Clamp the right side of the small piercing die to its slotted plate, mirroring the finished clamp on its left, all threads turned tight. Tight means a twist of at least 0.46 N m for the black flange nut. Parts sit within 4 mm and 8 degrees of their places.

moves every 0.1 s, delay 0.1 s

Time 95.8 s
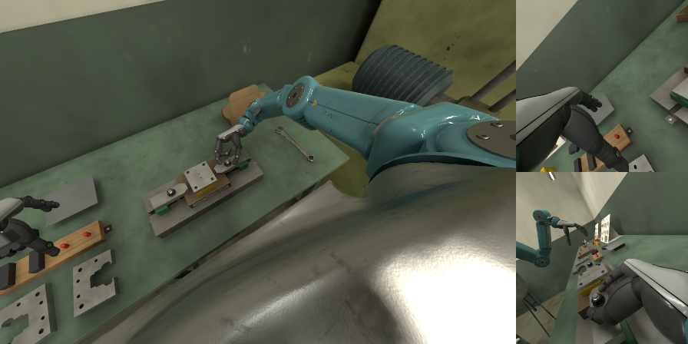C559 R473617335502537407400502499020t515522624i515572625m507543574e528559335 L386591272500600500556500417096t515512623i521394624m504394625e409592200 E466559

R501500501500504500500e514495506
R501499500500506500500t500503500i499498500e521491510
Rt500505500i499496500
R500499500500502500500i500495500
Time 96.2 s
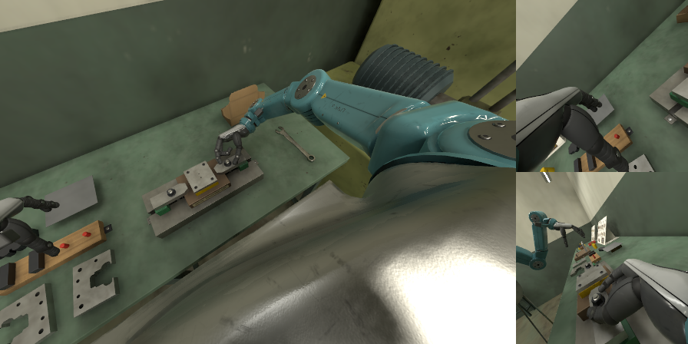C559 R473616335497537407400502504018t515524624i515570625m507543574e533557337 L386591272500600500556500417096t515512623i521394624m504394625e409592200 E466559

Rt500505500i500495500
Rt500504500i500495500
Rt500504500i500495500
Rt500504500i500495500
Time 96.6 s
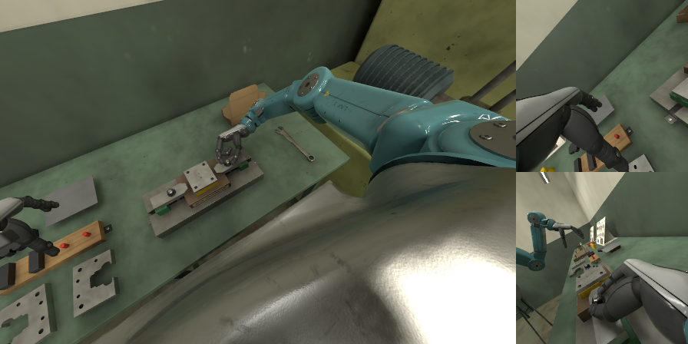C559 R473616335496537407400502505009t515529624i515564625m507543574e534556338 L386591272500600500556500417096t515512623i521394624m504394625e409592200 E466559

Rt500504500i501495500
Rt500499500
Rt501516495i502485495m500500499
Rt503531487i505471486m500500497
Rt504536483i506467482
Rt503528488i505475488m500500497
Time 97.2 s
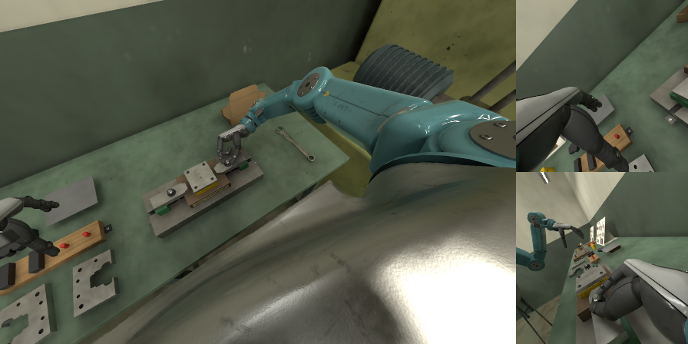C559 R473616335496537407400502505004t515532624i516560625m507543571e534556338 L386591272500600500556500417096t515512623i521394624m504394625e409592200 E466559

Rt502525490i503478490m500500497
Rt503529487i505473487m500500497
R501500500500502500500t502524491i502477490m500500497
R501502501501506500500t504528488i498478489m500500497
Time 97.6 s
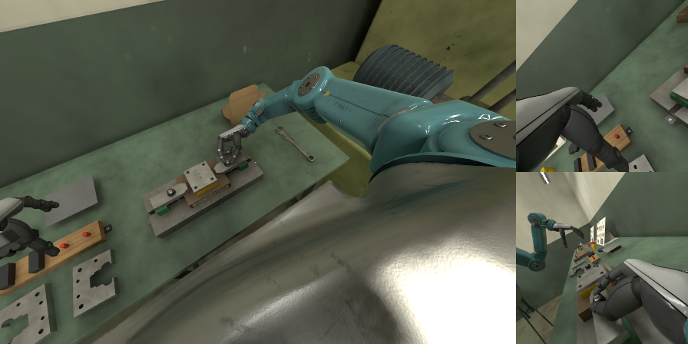C559 R473615335495536407400501506001t513533624i518555624m507543568e535555339 L385591272500600500556500417096t515512623i521394624m504394625e408592201 E466559

R502505503501511499500t506533485i504474485m500500497e527495506
R503507503501515499500t503533482i506473483m500500497e536494505
R506506504501518499500t499531481i506473481m500501498e538493504
R507506504501519499500t499532479i507470478m500501498
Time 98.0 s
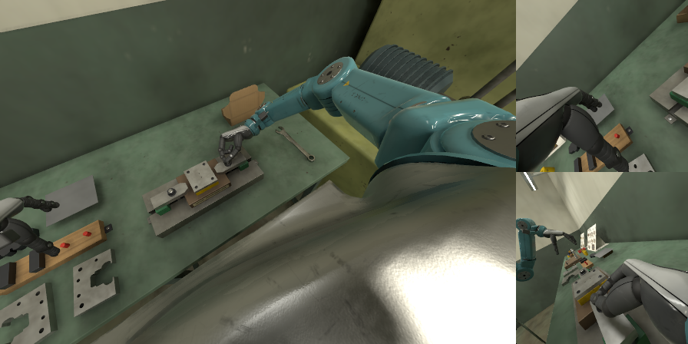C559 R472615334477536410403501526000t523544620i517550622m507544564e548552341 L386591272500600500556500417096t515512623i521394624m504394625e409592201 E466559

R506506504501519499500t492492504i498511504m499500510
R507507503501519499500t492495505
R508507502500519499500
R507506500500519499500t492500502
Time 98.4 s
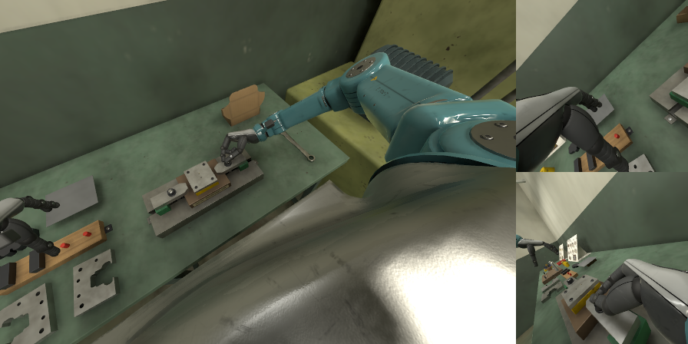C559 R473615335453536420414501551000t524543623i516560625m506543574e563551340 L386591272500600500556500417096t515512623i521394624m504394625e409592200 E466559

R505505499500519499500t492505498i501490497
R505505498500518499500t495524488i505472487m500500497
R504505499501511499500t498538475i509459474
Rt500537473i510458470m500500497
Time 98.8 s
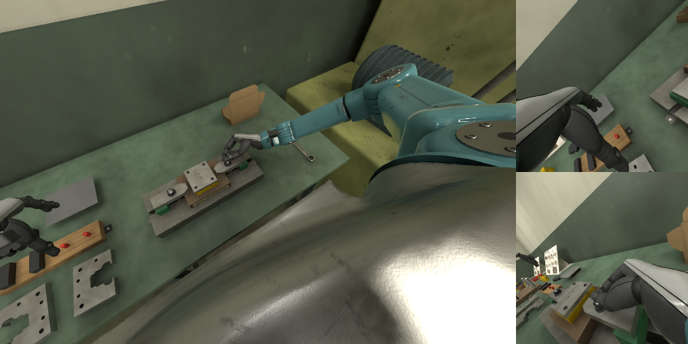C559 R473615335436537433428501569000t524554619i516556624m506544572e574554336 L386591272500600500556500417096t515512623i521394624m504394625e409592200 E466559

R504505499500501499500t499530477i510459471m500500497
Rt497528479i509461473m500500497
Rt494513490i505475483m500500497
R501500500500500500500t493507496i503481488m500500497
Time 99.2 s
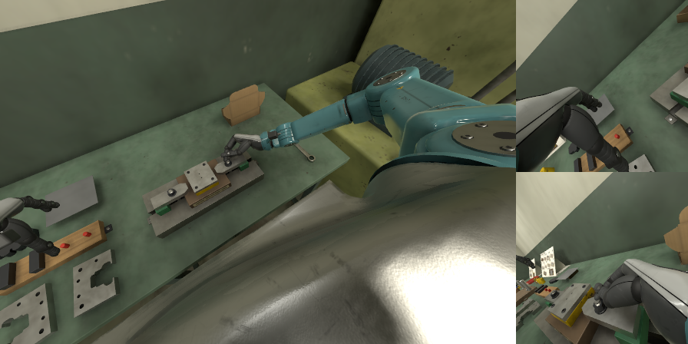C559 R472615335435536433428501570000t528562614i518548621m506544568e574555336 L386591272500600500556500417096t515512623i521394624m504394625e409592200 E466559

Rt492500500i501488492m500500497
Rt491494504i499495496m500500497
Rt489489506i496504500m500500497
Rt487484508i494511504m500500497
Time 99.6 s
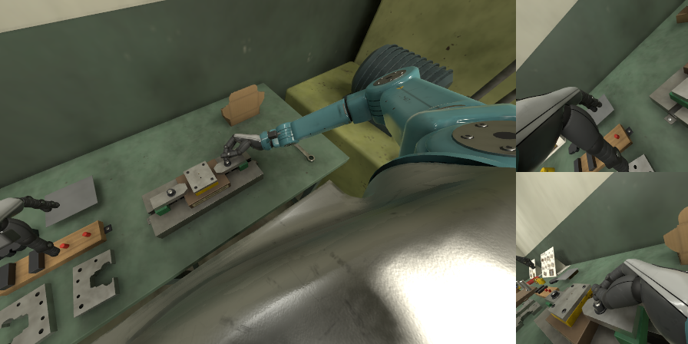C559 R472614335435536433428500570000t528557617i518547619m506544565e574554336 L386591272500600500556500417096t515512623i521394624m504394625e409592200 E466559

Rt490483507i495511504m500501497
Rt490479508i494518505m500500505
R501501499t491471507i494517504m500499508
R500499499t492469505i495520503
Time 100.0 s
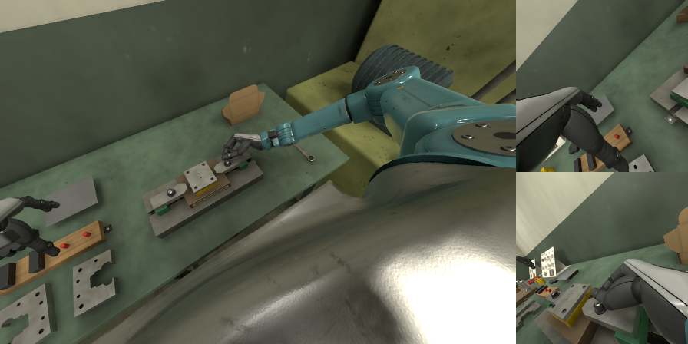C559 R472615335435536433428501570000t523542623i515562624m506544568e574554336 L386591272500600500556500417096t515512623i521394624m504394625e409592200 E466559

R500496500t494475501i496513501
R500492500t495485500m500500502
R500489500t497495500m500500502
R500488500t499501500m500500502
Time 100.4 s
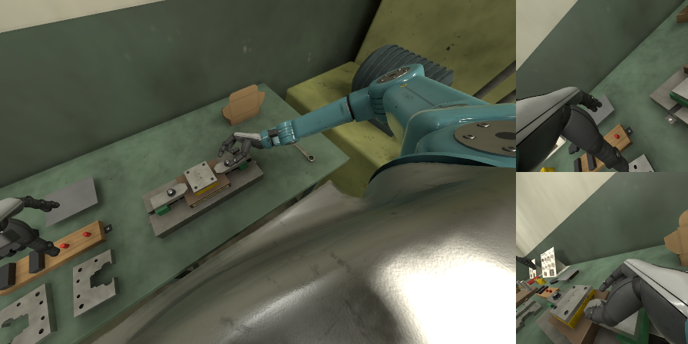C559 R472612335435537433428501570026t516518625i514575626m506543572e575552336 L386591272500600500556500417096t515512623i521394624m504394625e409592200 E466559

R500490500t500503500i498500499m500500502
R500493500
R499496500t499502500
hold
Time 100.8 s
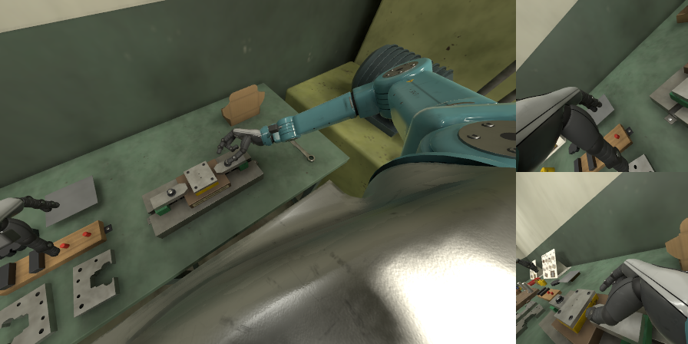C559 R472608335435537433428501570023t516521625i514575625m506543574e576550336 L386591272500600500556500417096t515512623i521394624m504394625e409592200 E466559

R500500500
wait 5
R499500500500496500500
R499500501500492500500
R498500502500486500500
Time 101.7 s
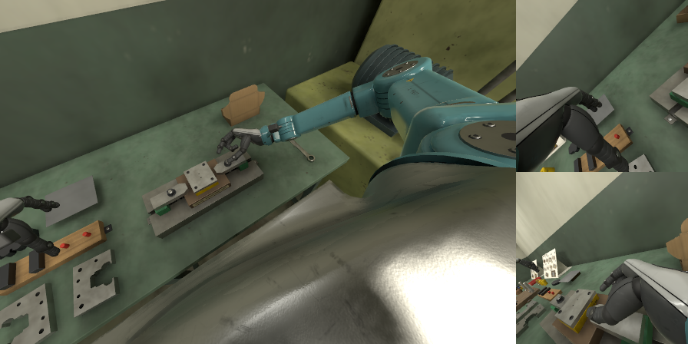C559 R472608335438536431426501567022t516522625i514575625m506543574e574549338 L386591272500600500556500417096t515512623i521394624m504394625e409592200 E466559

R498501502500480500500
R498502502500475499500
R498503502500472499500
R497504501501473499500
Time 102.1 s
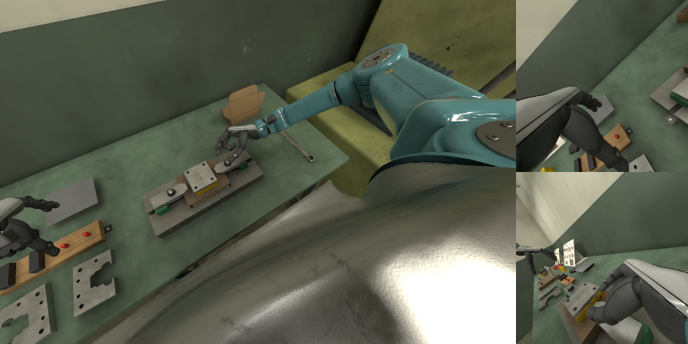C559 R473609335467537413407501536022t516522625i514576625m506543574e557547342 L386591272500600500556500417096t515512623i521394624m504394625e409592200 E466559

R497504500501477499500
R498503500500483499500
R499503500500489500500e478513495
R500505499500494500500
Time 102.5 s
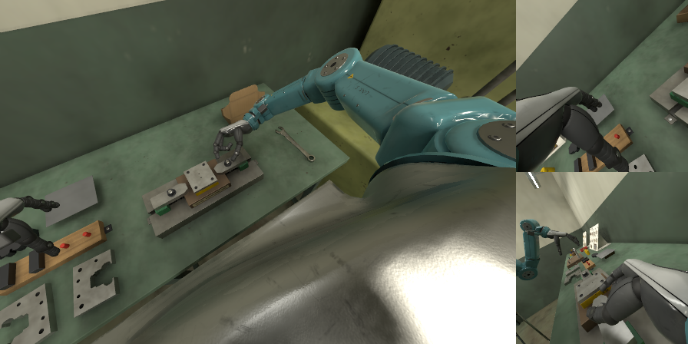C559 R473611335491538408401502510022t516522625i514576625m506543574e542551341 L386591272500600500556500417096t515512623i521394624m504394625e409592200 E466559

R500507499
R500508500
R500509500
R500509500
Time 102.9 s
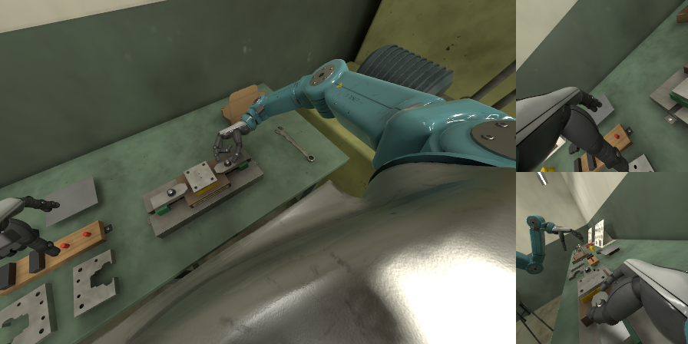C559 R473614335493538408400502508022t516522625i514576625m506543574e539555339 L386592272500600500556500417096t515512623i521394624m504394625e409592200 E466559

R500507500
R500504500
R500503500
hold
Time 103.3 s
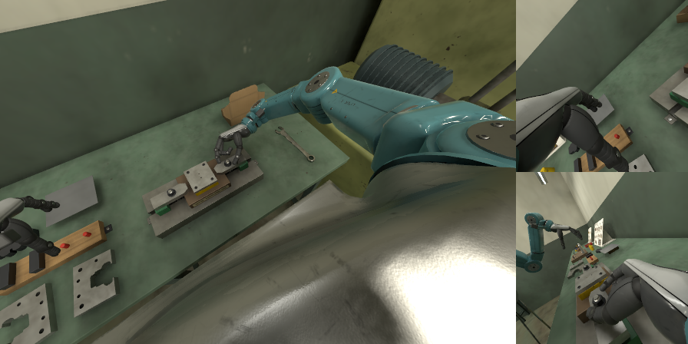C559 R473616335493538408400502508022t516522625i514576625m506543574e538557338 L386592272500600500556500417096t515512623i521394624m504394625e409592200 E466559

hold
Ri498499500
Ri498498500
Ri499497500
Ri499497500
hold
Ri498501500
R500501500500499500500t500503500i498500500
Rt500506500i498497500
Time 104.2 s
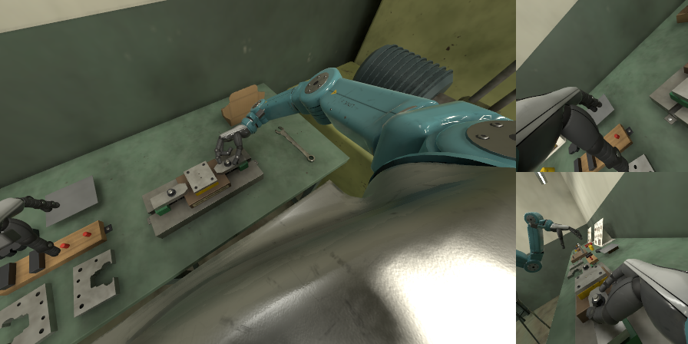C559 R473617335493538408400502508022t516522625i514574626m506543574e538557338 L386592272500600500556500417096t515512623i521394624m504394625e409592200 E466559

hold
Rt500505499i498496499
Rt499505500i497495499
hold
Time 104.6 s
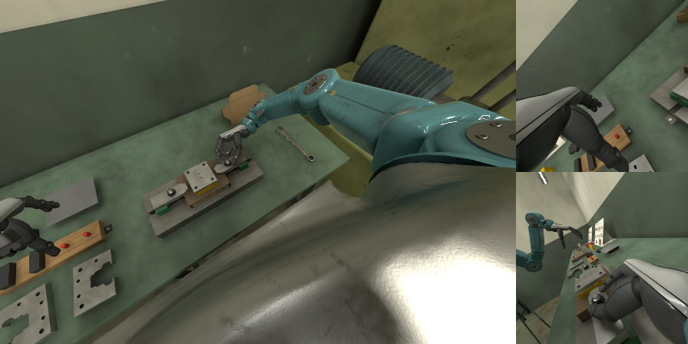C559 R473617335494538408400502508012t515530625i514570626m506543574e537558338 L386592272500600500556500417096t515512623i521394624m504394625e409592200 E466559

Rt499503500i497498499
Rt500498500i498497500
hold
Ri497498500
Ri498496499
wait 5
Ri497499500
Rt500507498i497498498
Rt502522493i500483493m500501498
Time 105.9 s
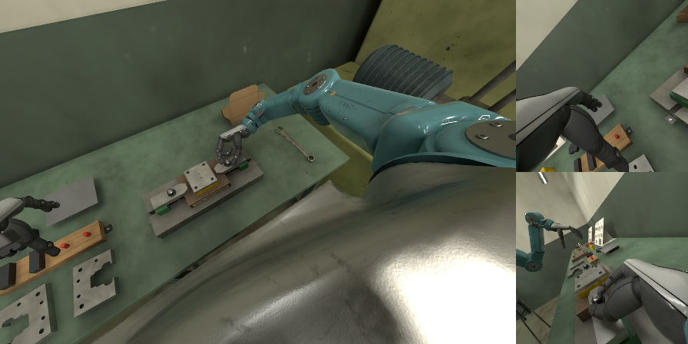C559 R473617335494538408400502507009t515530624i515565625m506543574e537558338 L386591272500600500556500417096t515512623i521394624m504394625e409592200 E466559

Rt504537483i503468482m500500497
Rt506544474i506462475m500500497
Rt506543475i505463477m500500497
Rm500500497
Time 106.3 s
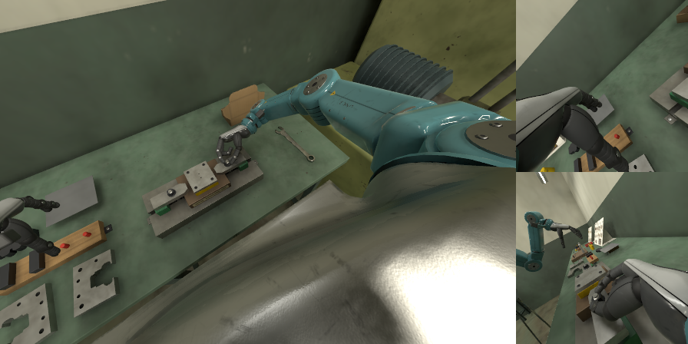C559 R473616335494537407400502507001t514533623i521556621m506543570e537557338 L385591272500600500556500417096t515512623i521394624m504394625e409592200 E466559

Ri501469481m500500497
Ri502468480m500500497
R500503502501503500500t509543474m500500497
R501504502501506499500i503467480m500500497
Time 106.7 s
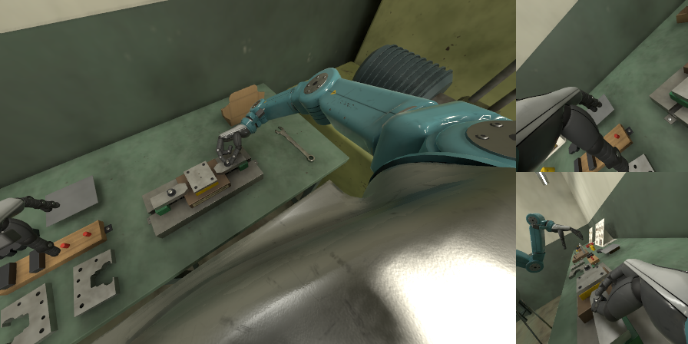C559 R473616335492537407400501509001t512533623i519556621m506543566e539557339 L385592272500600500556500417096t515512623i521394624m504394625e409593201 E466559

R502504502500511499500
R502504502500516500500i504466479m500501498
R503504501501518500500
R503505501501519499500
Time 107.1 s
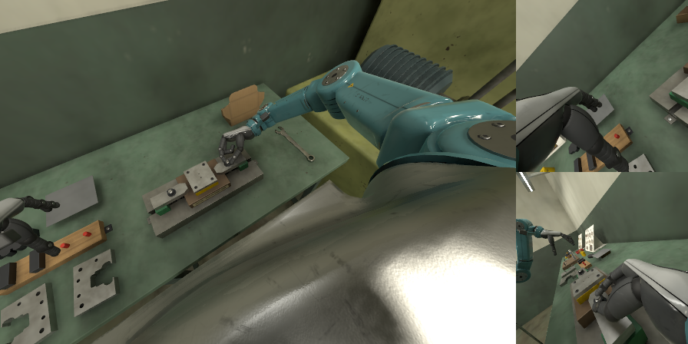C559 R473615335471536411405501531001t510535623i519557623m506544564e551553341 L385591272500600500556500417096t515512623i521394624m504394625e409593201 E466559

R502505501501519499500t512541476i506465477m500501499
R502505501501520499500
R502505500501520499500
R502506500501519499500i506464475
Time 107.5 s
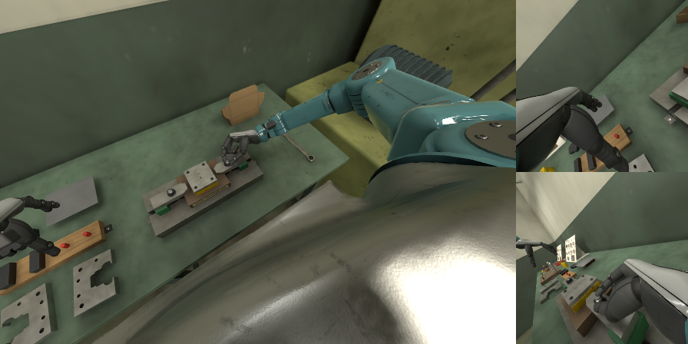C559 R473615335451537421415501553001t509535622i518557623m506545563e566552339 L385591272500600500556500417096t515512623i521394624m504394625e409593201 E466559

R502506499500519499500
R502506499500518499500t512540476i506465476
R501506499500514499500
R500506500500510499500
